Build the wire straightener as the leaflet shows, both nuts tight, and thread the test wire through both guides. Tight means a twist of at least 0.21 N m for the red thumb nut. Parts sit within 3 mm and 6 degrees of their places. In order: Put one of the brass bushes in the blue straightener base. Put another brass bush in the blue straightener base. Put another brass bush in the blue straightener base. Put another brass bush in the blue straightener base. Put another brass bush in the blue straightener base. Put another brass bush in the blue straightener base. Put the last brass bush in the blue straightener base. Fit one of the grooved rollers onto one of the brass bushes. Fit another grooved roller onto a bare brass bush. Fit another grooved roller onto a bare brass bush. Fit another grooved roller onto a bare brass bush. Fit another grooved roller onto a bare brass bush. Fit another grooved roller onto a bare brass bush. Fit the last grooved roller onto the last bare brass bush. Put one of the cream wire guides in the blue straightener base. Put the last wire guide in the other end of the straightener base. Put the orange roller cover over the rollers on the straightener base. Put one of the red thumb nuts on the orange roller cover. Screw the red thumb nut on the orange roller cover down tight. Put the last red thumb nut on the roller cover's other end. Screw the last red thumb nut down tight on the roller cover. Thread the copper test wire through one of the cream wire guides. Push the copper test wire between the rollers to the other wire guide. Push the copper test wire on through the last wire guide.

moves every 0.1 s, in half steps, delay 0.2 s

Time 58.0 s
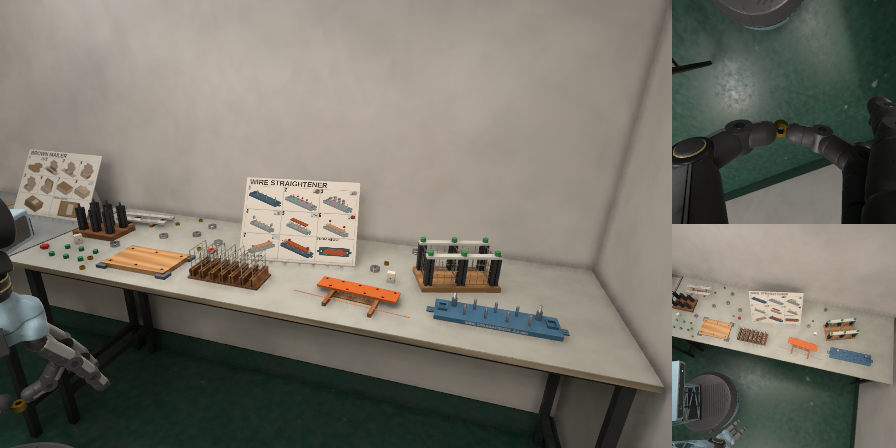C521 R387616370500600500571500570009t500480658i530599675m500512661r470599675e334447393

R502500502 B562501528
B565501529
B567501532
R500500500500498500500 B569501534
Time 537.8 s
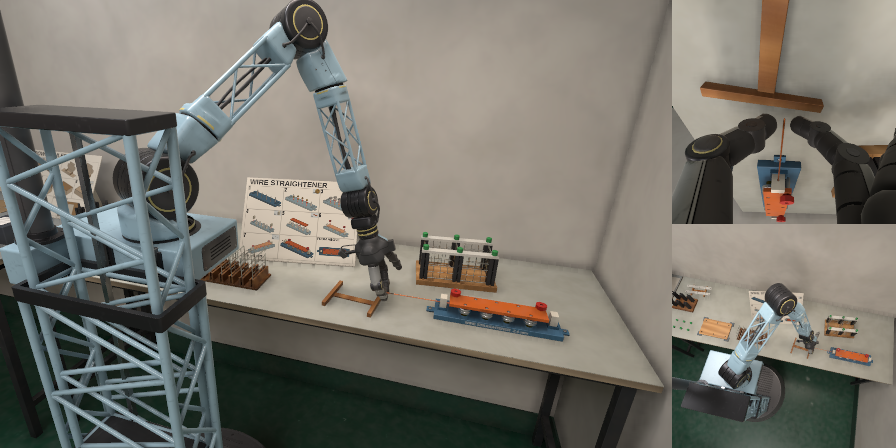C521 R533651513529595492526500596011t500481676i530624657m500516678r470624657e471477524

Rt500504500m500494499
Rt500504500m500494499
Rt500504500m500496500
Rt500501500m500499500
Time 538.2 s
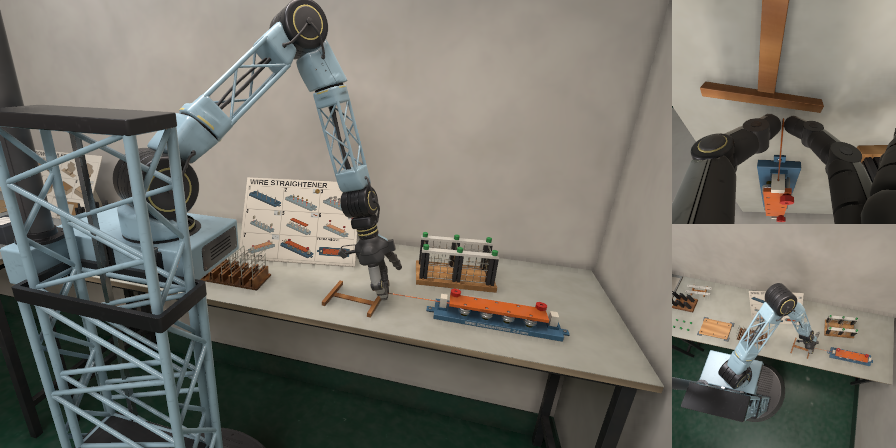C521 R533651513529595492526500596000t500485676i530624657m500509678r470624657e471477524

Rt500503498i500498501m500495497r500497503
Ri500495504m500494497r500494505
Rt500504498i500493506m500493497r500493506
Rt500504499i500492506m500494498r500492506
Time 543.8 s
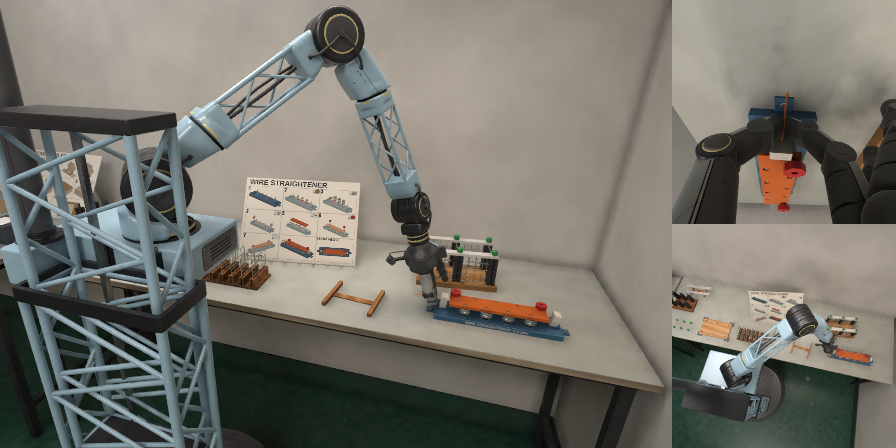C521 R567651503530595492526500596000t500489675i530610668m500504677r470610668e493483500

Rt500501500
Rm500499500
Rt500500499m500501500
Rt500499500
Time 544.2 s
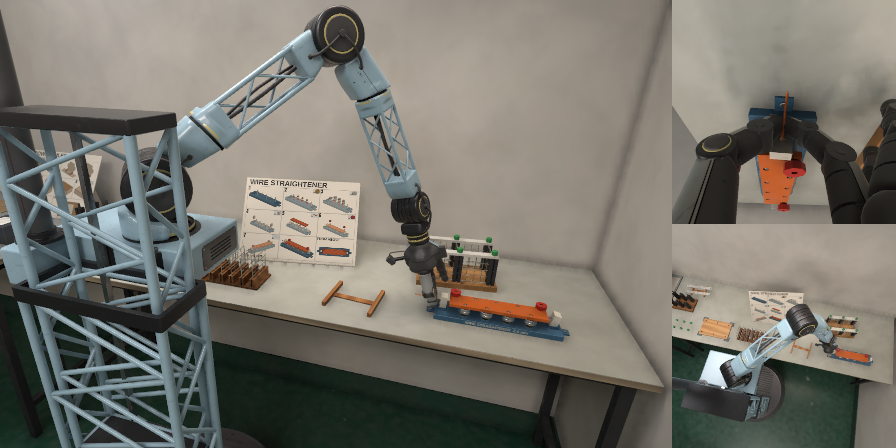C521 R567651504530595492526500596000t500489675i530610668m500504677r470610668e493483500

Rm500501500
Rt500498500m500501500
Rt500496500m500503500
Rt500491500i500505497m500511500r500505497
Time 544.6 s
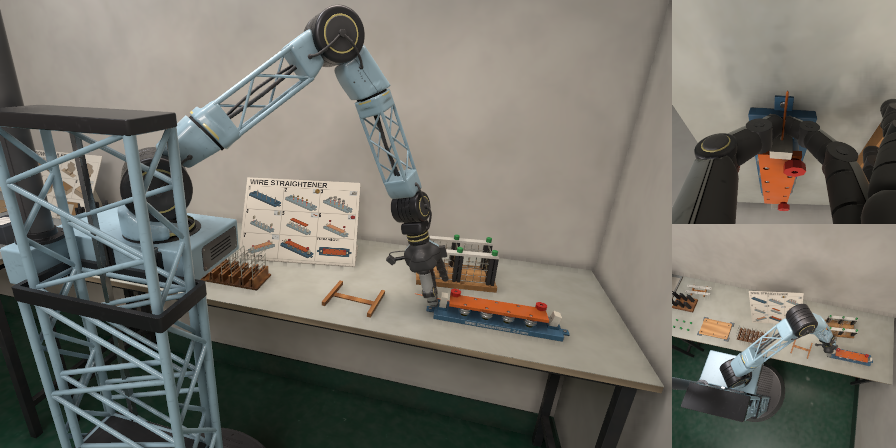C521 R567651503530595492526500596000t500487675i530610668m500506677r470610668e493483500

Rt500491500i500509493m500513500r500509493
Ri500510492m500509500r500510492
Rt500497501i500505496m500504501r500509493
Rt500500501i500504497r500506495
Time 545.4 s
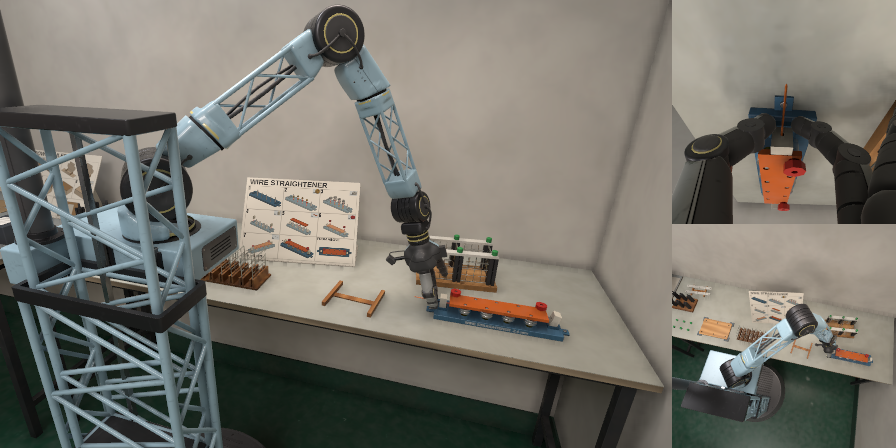C521 R567651504530595492526500596017t500479676i530621660m500519678r470623658e493483500

hold
Rt500499500i500502498m500501500
R498496500t500496500m500505500
R498490500t500492500m500508500
R498482500t500490500m500510500
R498476500
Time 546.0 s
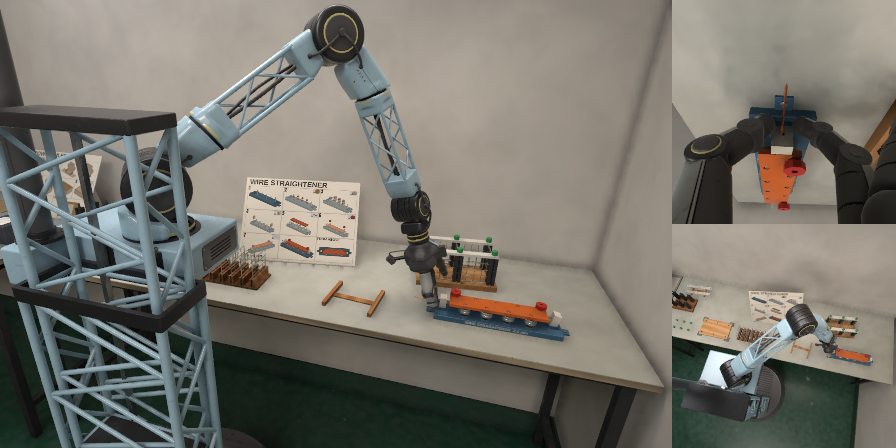C521 R567650504530595492526500596024t500475676i530623659m500523678r470624657e492482499

R500472500
R500468500
R502458500
R508454497500500502500
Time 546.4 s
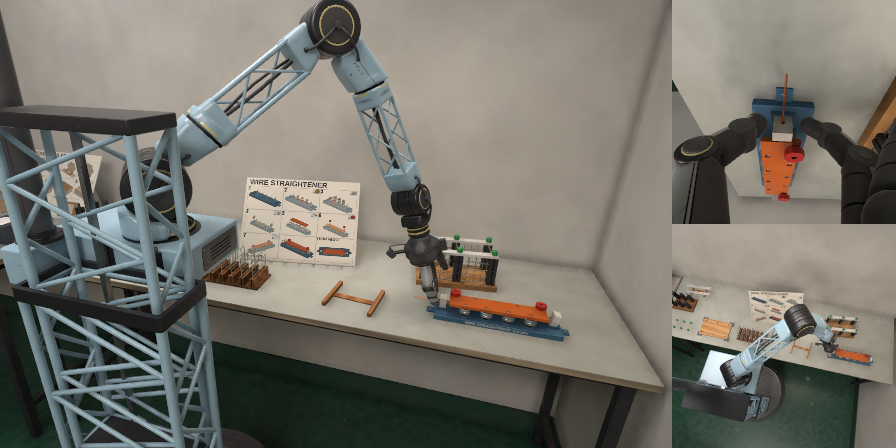C521 R567644504530595492526500597038t500468676i530623659m500530678r470624657e490478497

R541462487
R575478477502500504500
R596492472502502506500
R600498468
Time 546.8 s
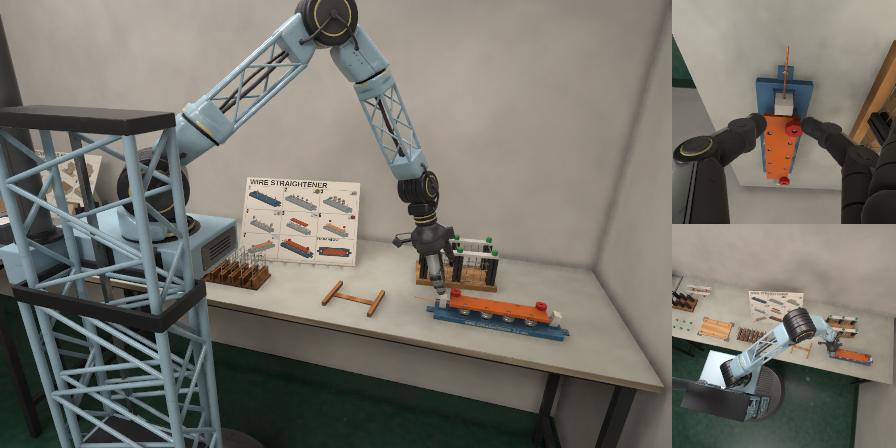C521 R575636501529596492526500597039t500468676i530623659m500530678r470624657e492475486

R600500470502500504500
R600500470502500504500
R602500465502500504500
R600500470502502502500
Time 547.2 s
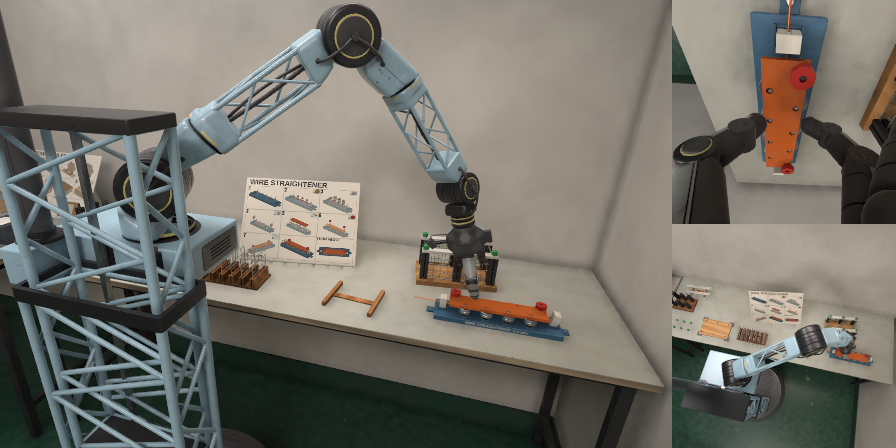C521 R597636495524597493527501596039t500468676i530623659m500530678r470624657e504486473

R600500470502502502500
R600500470502500502500
R598500470502500502500
R594500470500500502500
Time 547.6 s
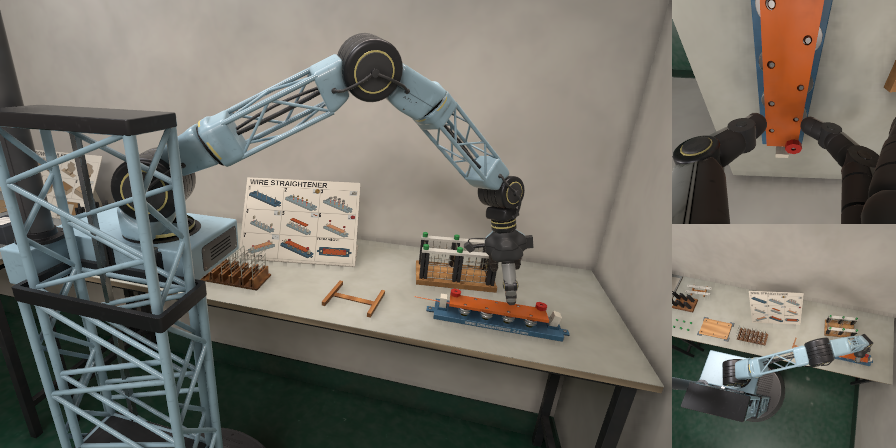C521 R619636488521598494527500596039t500468676i530623659m500530678r470624657e514502465

R585502475500500502500
R575504477
R561510482502502500500
R537522490
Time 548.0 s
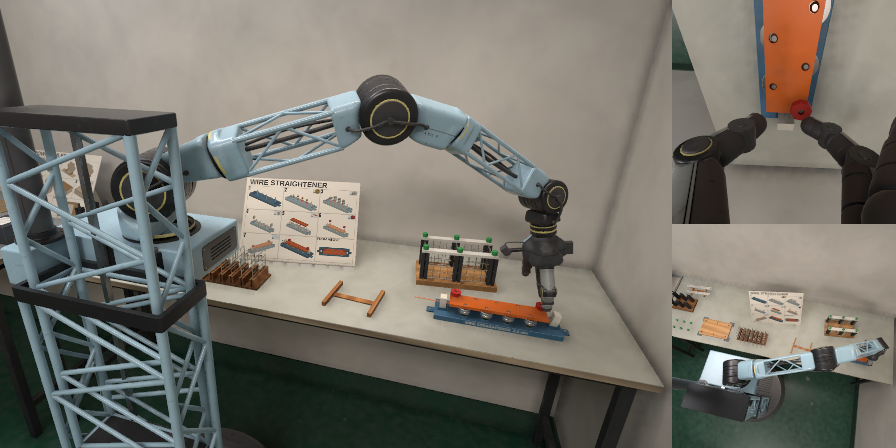C521 R638636482518598494528501596039t500468676i530623659m500530678r470624657e522523463

R518530495500500498500
R506518500
hold
hold
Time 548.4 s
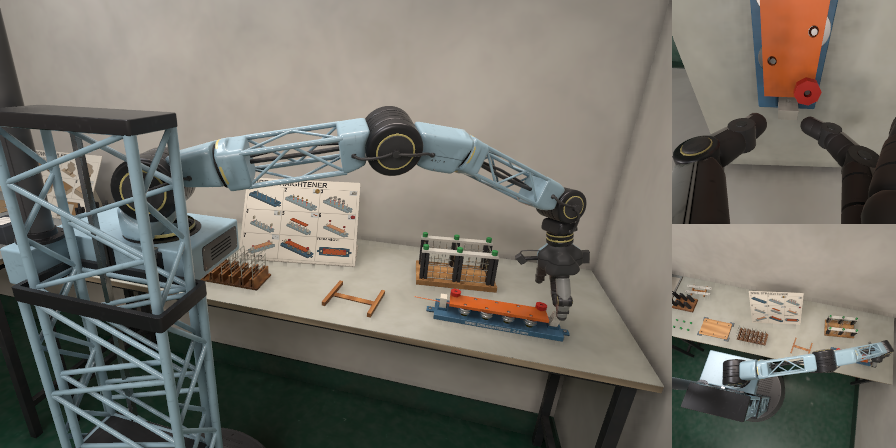C521 R644641481518598495528500596039t500468676i530623659m500530678r470624657e524534463

hold
R500516504
R501532508
R500536506
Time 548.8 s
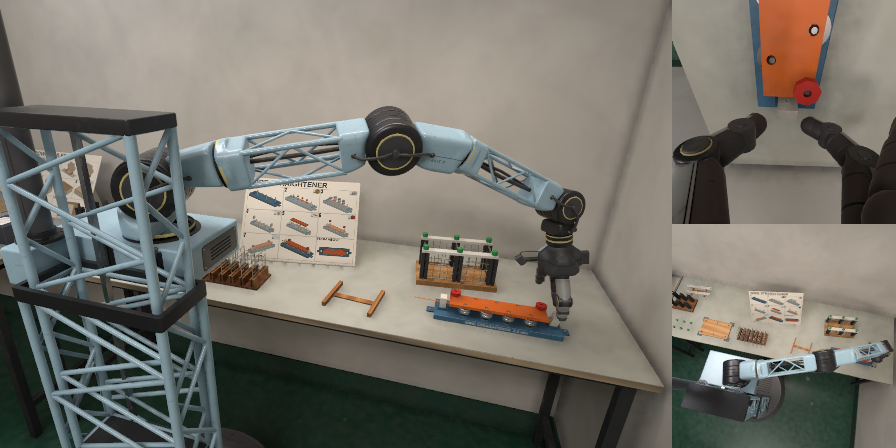C521 R644642481518598495528500596039t500468676i530623659m500530678r470624657e524534463

R500524502
R500510500
hold
hold
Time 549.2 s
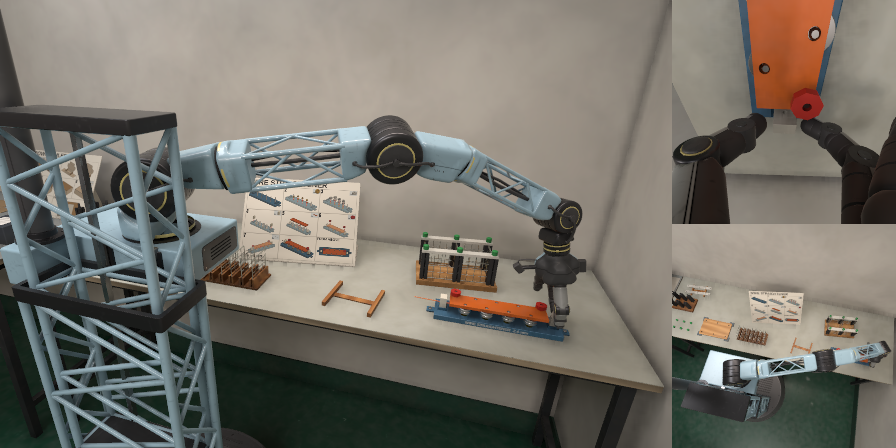C521 R644648482518598495528500596039t500468676i530623659m500530678r470624657e525538464

hold
Rt500503500i500502498m500498500
Rt500506500m500494500
hold
Rt500506500m500494500
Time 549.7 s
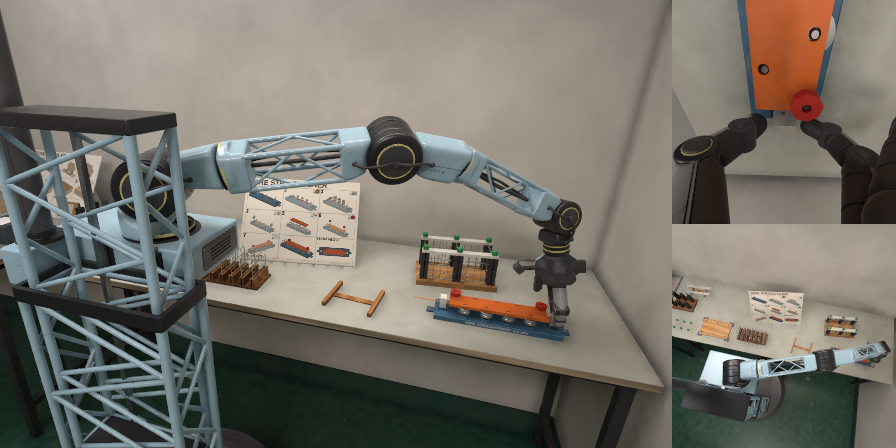C521 R644648482518598495528500596034t500470676i530622659m500528678r470624657e525538464

Rt500506500m500494500
Rt500506500m500494500
Rt500501499m500499499
Rt500503498i500502498m500494497r500499501
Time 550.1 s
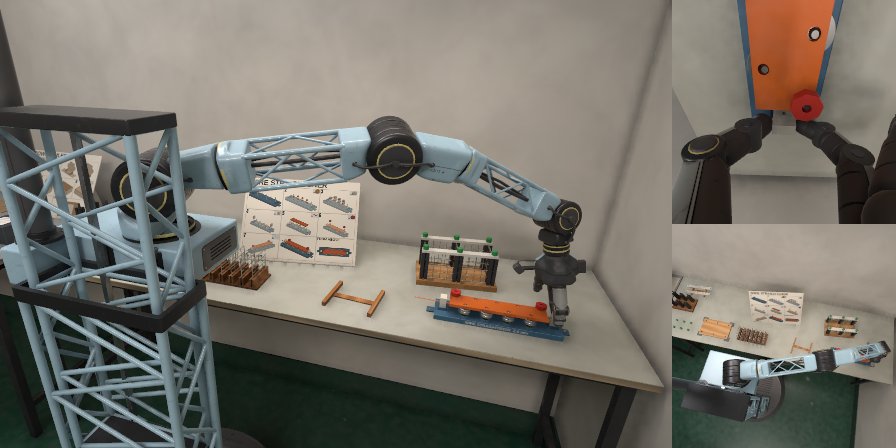C521 R644648482518598495528500596023t500476677i530622659m500522679r470624657e525538464

Rt500506497i500498501m500490496r500496504
Rt500508497i500494505m500487496r500493506
Ri500493506r500492506
Ri500494504r500492506
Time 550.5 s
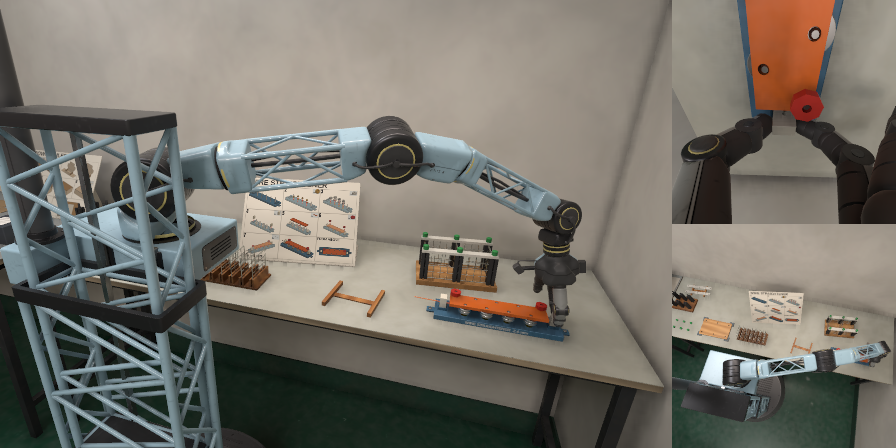C521 R644648482518598495528500596021t500477675i530617664m500521678r470621660e525538464

Ri500495503r500492506
R498500500i500495503r500492505
R496500502i500492505r500492505
R494500502i500492505r500492505
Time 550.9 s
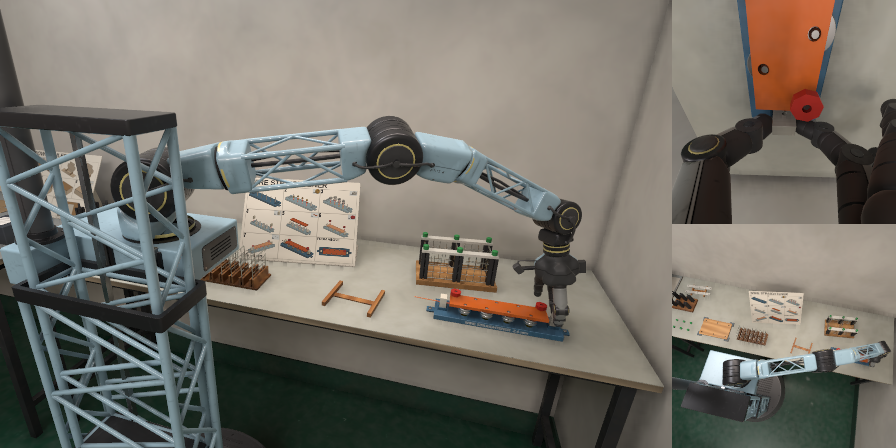C521 R644648482518598495528500596021t500477675i530609669m500521678r470611668e525538464

R494502502r500492505
R494502500i500496502r500492504
R494500500r500492504
R496500500
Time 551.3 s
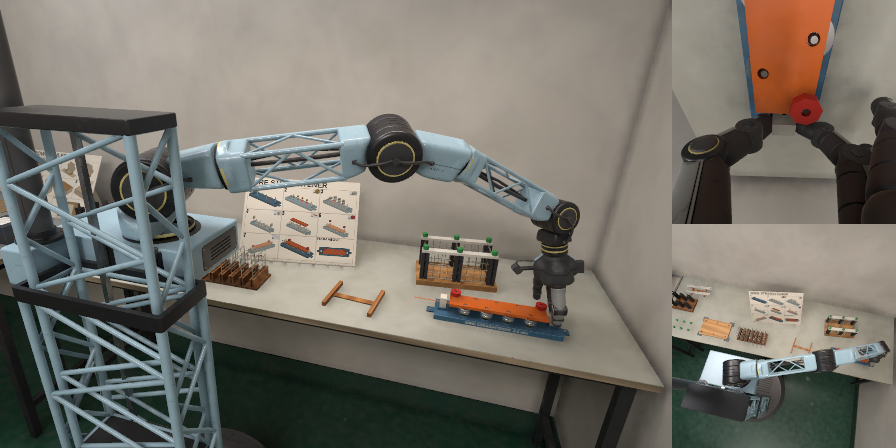C521 R643648482518598495528500596021t500477675i530601674m500521678r470601673e525537464

Ri500498501r500496502
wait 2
Rt500504499m500494498
R498498500t500500499i500501500m500499500r500501500
R500496500t500499500m500501500
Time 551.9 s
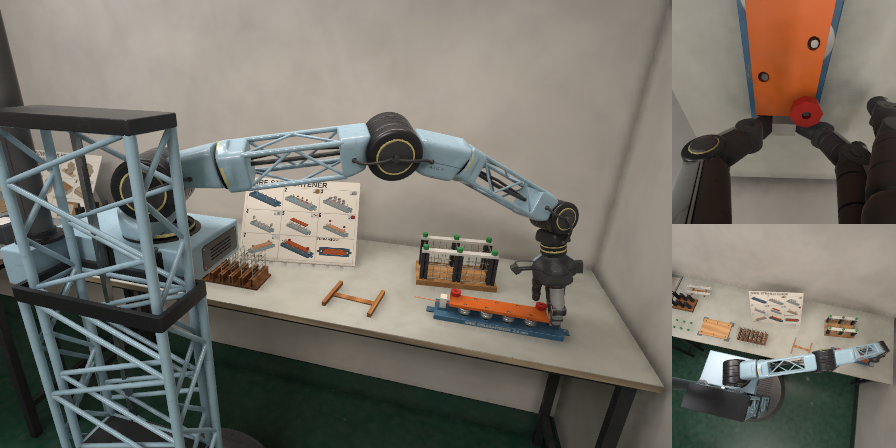C521 R642648482518598495528500596021t500477675i530599675m500521678r470595676e525536464

hold
Rt500499500m500501500
R498498500
R498496500t500495500i500501499m500505500r500502499
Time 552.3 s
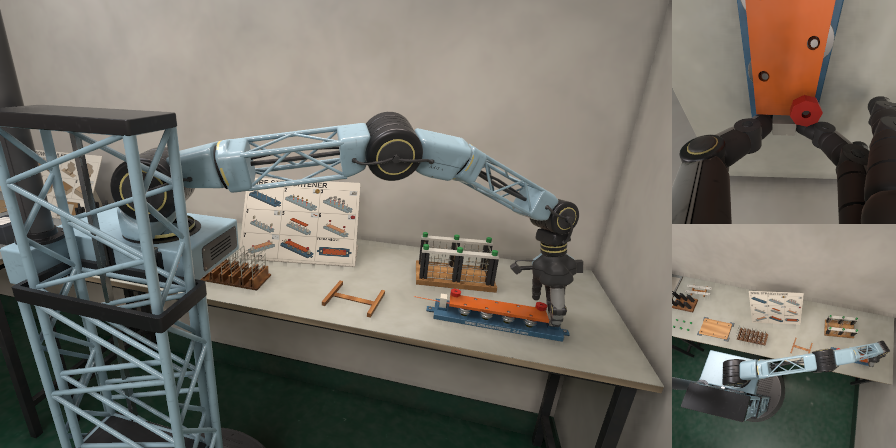C521 R642648482518598495528500596025t500475676i530600675m500523678r470596676e525536464

R500496500t500494500i500510493m500505500r500515492
R500494500t500496500i500517489r500517490
R500490500i500519487r500516490e499496492
R500478500i500513490r500512491
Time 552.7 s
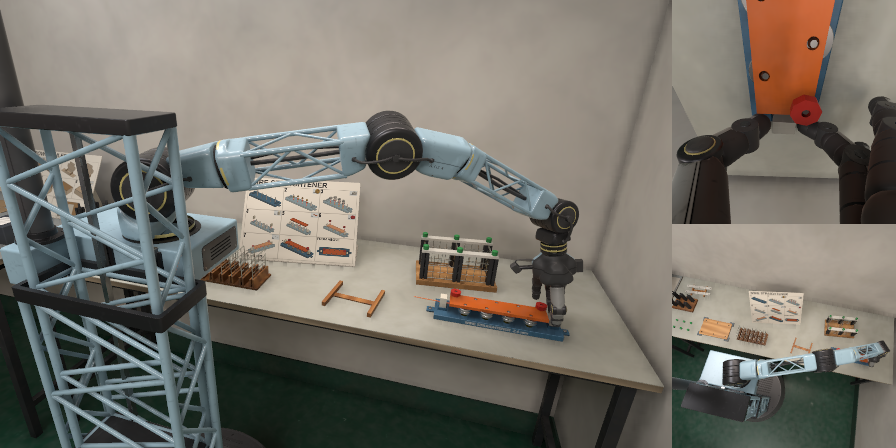C521 R642647482518598495528500596033t500471676i530605671m500527678r470605672e525535464

R500474500i500507494r500511491
R500482500i500505496r500508493
R500494500
hold
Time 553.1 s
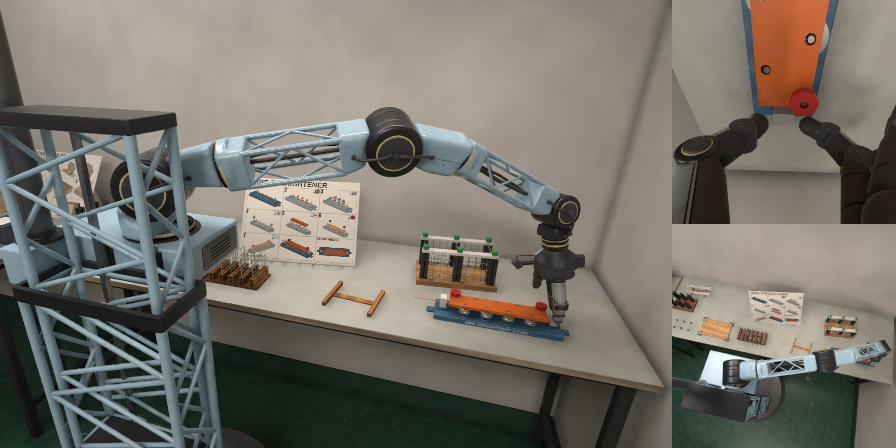C521 R642643482519598495528500596035t500470676i530620661m500528678r470621660e524533463

Ri500502498r500501499
R498496500t500501500m500498500r500501499
R492480503t500505500m500494500
R482464505
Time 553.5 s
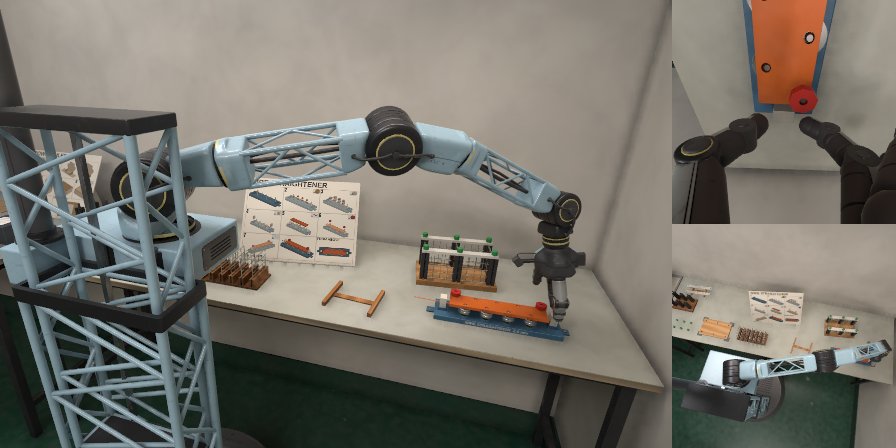C521 R642643482518598495528500596035t500470676i530624657m500528678r470624657e524533463

R459468513500500498500t500505500m500494500
R433486518t500504500m500495499
R417496521498500498500t500504500
R407498526498498496500t500501500m500497499
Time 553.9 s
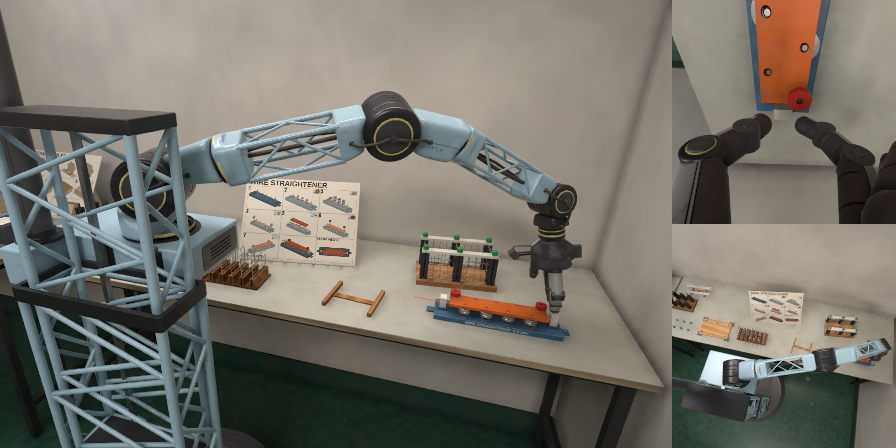C521 R636638484519598495528500596023t500475676i530625657m500521678r470625657e520518463

R400498530500498496500t500503499i500497503m500494498r500497503
R398498531500500496500t500502500i500500499m500500501r500501500
R399498526498500498500i500499500m500499500r500499500
R400500530498498498500t500500501i500501499m500502501r500501499e458436531
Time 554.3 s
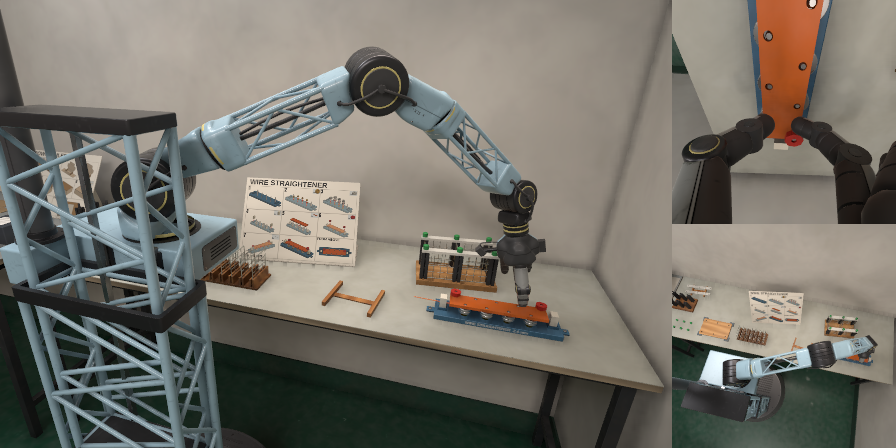C521 R615637490523597494527499596015t500478675i530624658m500516677r470624658e511497467

R400500528498498498500t500501500i500503497r500502498
R400500528498500498500i500503497
R400500530498500498500t500501500i500505496
R400500530498500498500i500503497
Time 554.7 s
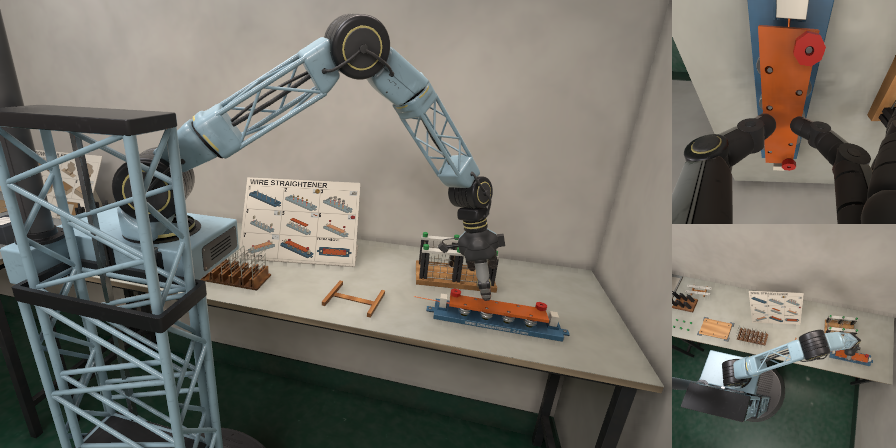C521 R593637495526596493527500596016t500479676i530621661m500518678r470623659e501483476

R402502528498498498500
R405508526498498498500i500505496
R429520521500500498500i500505496
R465534510
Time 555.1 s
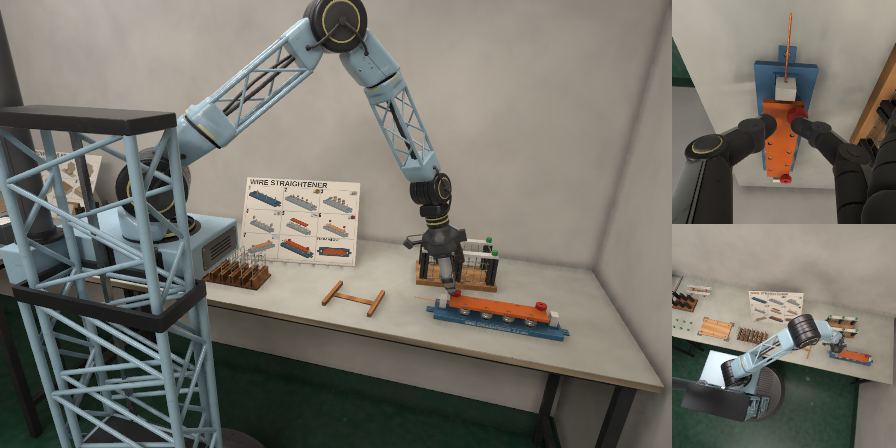C521 R572638502529595492526500597015t500479676i530620662m500518678r470623658e489474490

R490532503
R498518500
hold
hold
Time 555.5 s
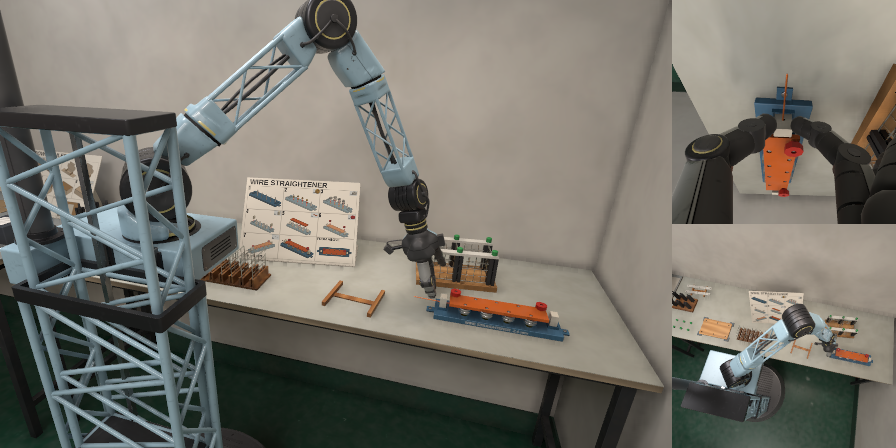C521 R565644504530595492526500597015t500479676i530624657m500518678r470623658e489477497

hold
hold
R486506505
R472514508
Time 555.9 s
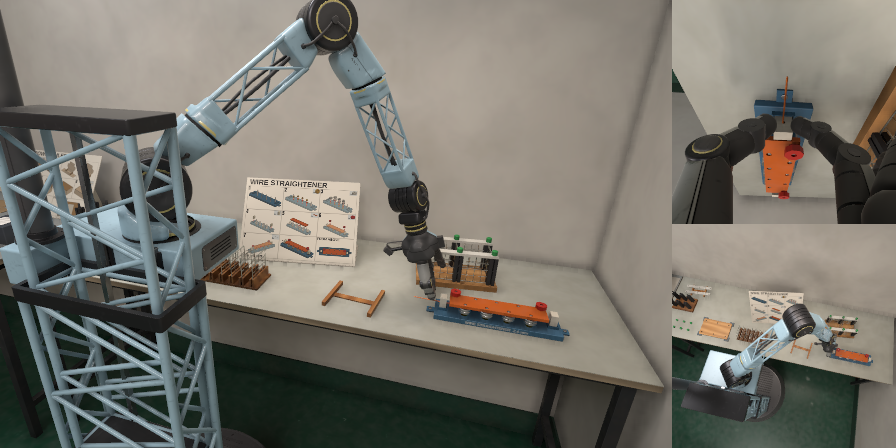C521 R565644504530595492526500597015t500479676i530625657m500518678r470623658e489477497

R465522512
R467524510
R474522508
R484518503
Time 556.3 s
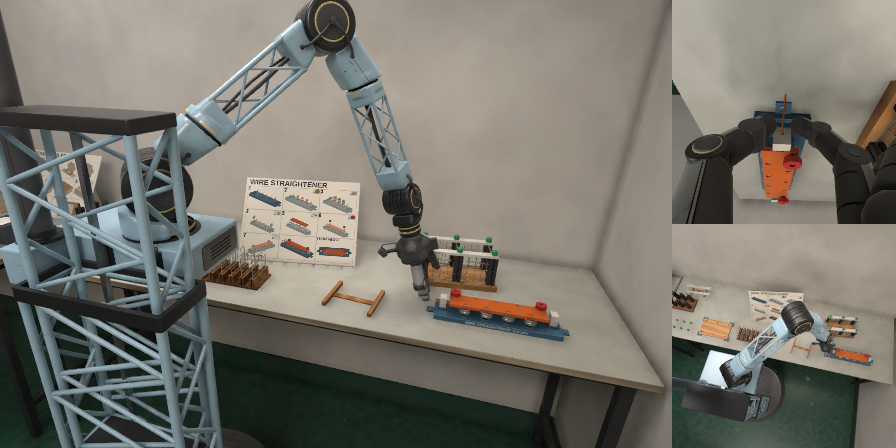C521 R559647506530595493526499597015t500479676i530625657m500518678r470623658e487478504

R494510502
hold
hold
hold
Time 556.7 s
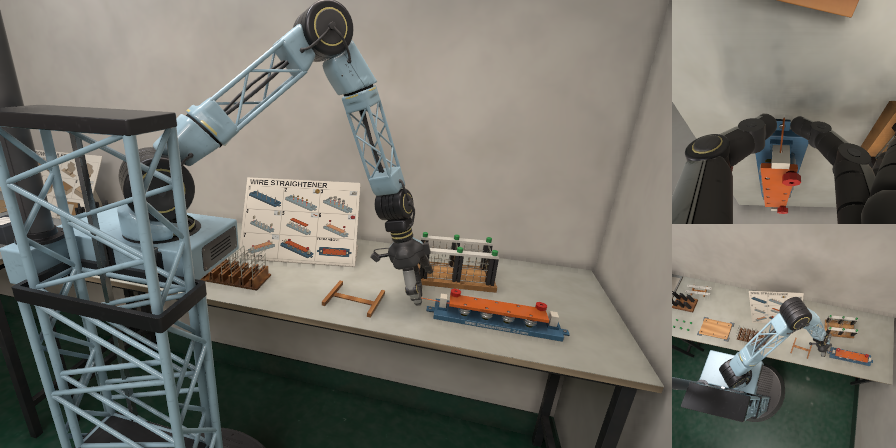C521 R556650506530595492526500597015t500479676i530625657m500518678r470623658e487480507

R500500500t500503500m500497500r500501499
Rt500505500m500496500
Rm500495500
Rt500505500m500495500r500502498
Rt500505500m500495500
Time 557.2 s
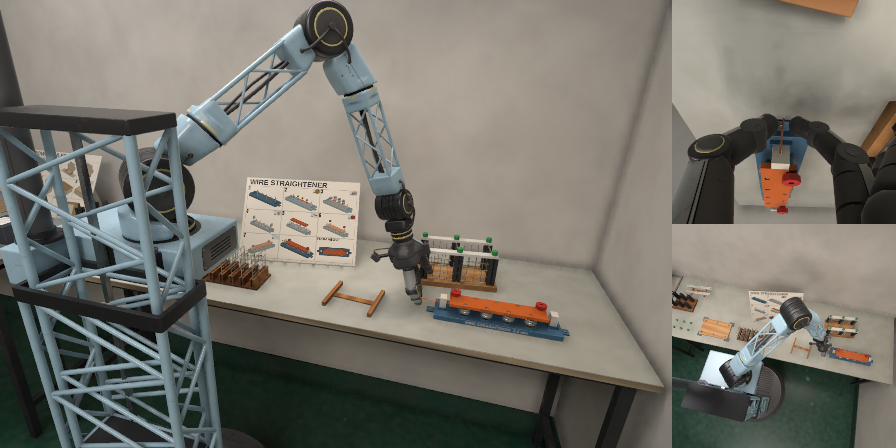C521 R556650506530595492526500597008t500483676i530625657m500515678r470622659e487480507

Rt500505500m500495500
Rt500505500m500495500
Rt500501499m500498499
Rt500503498i500497502m500494497r500501499
